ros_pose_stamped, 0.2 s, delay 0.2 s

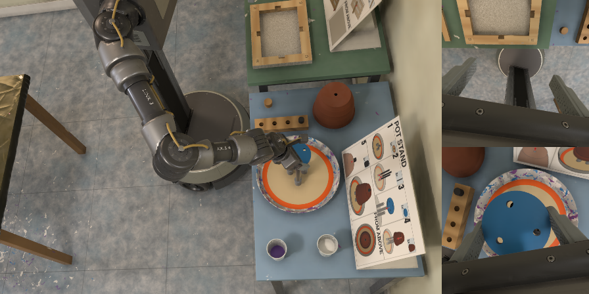R 575 -352 187, 36 31 -88, 65 -76 -1, 88. L 362 139 414, 0 0 -100, 0 -100 0, 110. Camera 660 -912 1549, -23 37 -90, 97 21 -16
right_pose: {position: {x: 0.5753, y: -0.3522, z: 0.1866}, orientation: {x: -0.910, y: -0.333, z: -0.230, w: 0.088}}
right_gripper: {position: 0.0881}
left_pose: {position: {x: 0.3618, y: 0.1388, z: 0.4141}, orientation: {x: -1.000, y: 0.000, z: 0.000, w: 0.001}}
left_gripper: {position: 0.1100}

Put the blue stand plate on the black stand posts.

right_pose: {position: {x: 0.5768, y: -0.3558, z: 0.1770}, orientation: {x: -0.910, y: -0.332, z: -0.232, w: 0.085}}
right_gripper: {position: 0.0781}
left_pose: {position: {x: 0.3613, y: 0.1394, z: 0.4142}, orientation: {x: -1.000, y: 0.000, z: 0.000, w: 0.000}}
